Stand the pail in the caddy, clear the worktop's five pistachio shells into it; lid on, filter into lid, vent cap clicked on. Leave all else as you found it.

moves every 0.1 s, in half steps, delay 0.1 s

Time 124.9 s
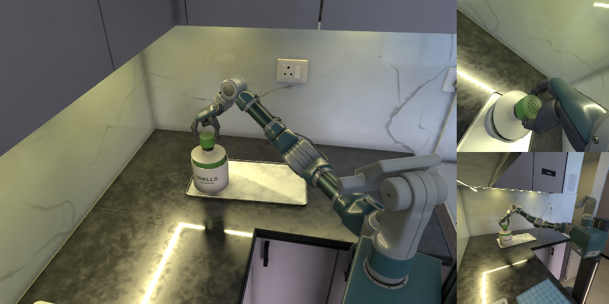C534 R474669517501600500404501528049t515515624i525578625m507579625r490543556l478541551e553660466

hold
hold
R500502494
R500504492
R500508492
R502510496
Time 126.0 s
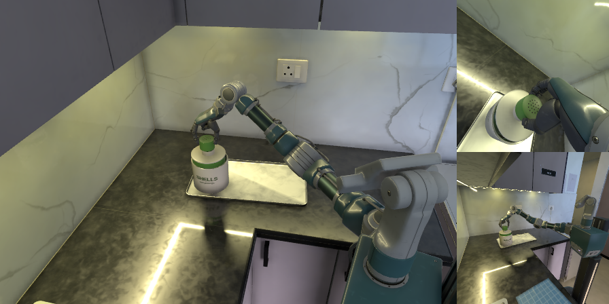C534 R474672516500600500404500528049t515515624i525578625m507579625r490543556l478541551e554662467

R500510496
R500510496
R500510496
R500510496
R502510496
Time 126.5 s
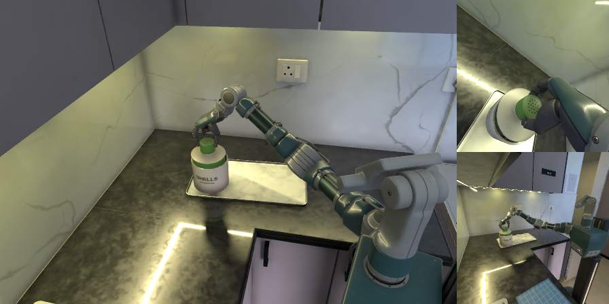C534 R474675516501600500404501528049t516515624i524578625m507579625r490543556l478541551e555664467

R502508496
R502506496
R500506496
R500506496
R500508496
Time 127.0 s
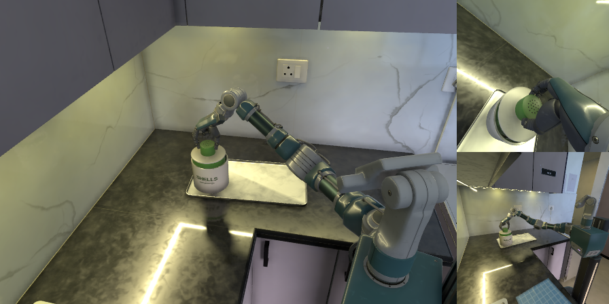C534 R474677516500600500404500528049t516515624i524578625m507579625r490543556l478541551e556666467

R500510496
R500512496
R500516498
R500518498
R500520498
R500524498t504539488
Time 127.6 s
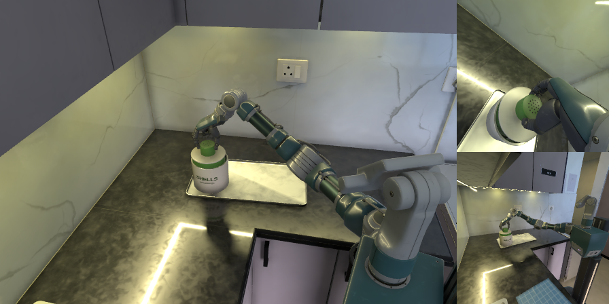C534 R474678516500600500404500528049t516515624i524578625m507579625r490543556l478541551e556667467

R500526498
R500528498t503540488i498480496
R500528498t503542487i498479496m499479494
Rt503543486i498478495
hold
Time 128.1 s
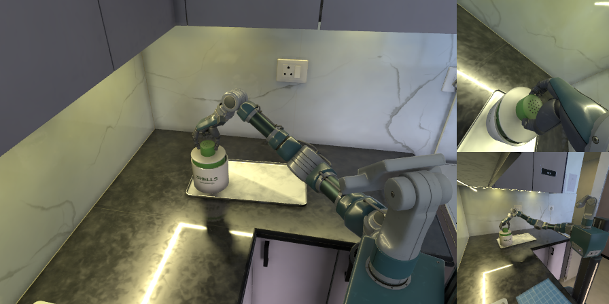C534 R474678516499600501404499528048t515515624i524577625m506579625r490543556l478541551e556667467

Rt504542486i497479495
hold
R498500500500500500500
hold
hold
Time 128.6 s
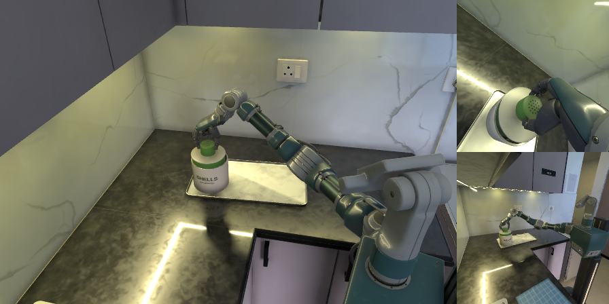C534 R474678516499600500404499528048t514514624i524577625m506578625r490543556l478541551e556667467

hold
hold
R502498496
hold
hold
hold
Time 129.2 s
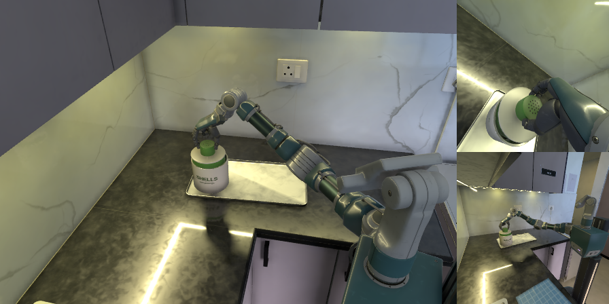C534 R474678516499600500404499528048t515514624i524577625m506578625r490543556l478541551e556667467

hold
Rt502525495i499489498m500488497
Rt500502500i500499500m500499500
Rt500499500i500501500m500501500
Rt500499500i500501500m500501500
Rt500499500i500502500m500502500
Rt500498500i500502500m500502500
Rt501492500i499508500m500508500r500499502l500499502
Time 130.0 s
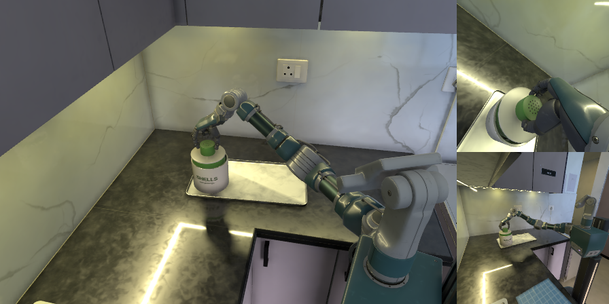C534 R474678516499600500404499528054t514511624i524579625m506581625r490543556l478541551e556667467

Rt501490500i499512500m500511500r500498506l500498505
Rt500493500i500508500m500508500r500499504l500499504
Rt500498500i500503500m500502500r500497504
Rt500501500r500498504l501499503
Rm500499500
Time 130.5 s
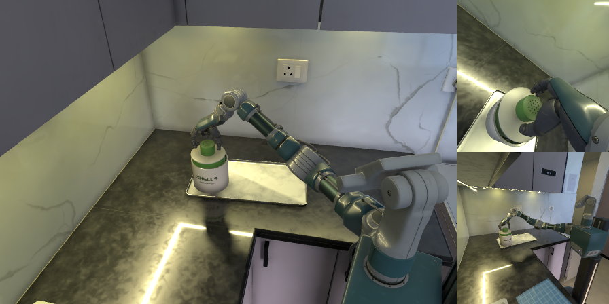C534 R474678516499600500404499528073t515502624i524590625m506591625r490541561l478540555e556667467

R500494498500500498500l501499503
R502486498r500500502
R502480496r500501501l500500502
R502476496r500501501
R500474498
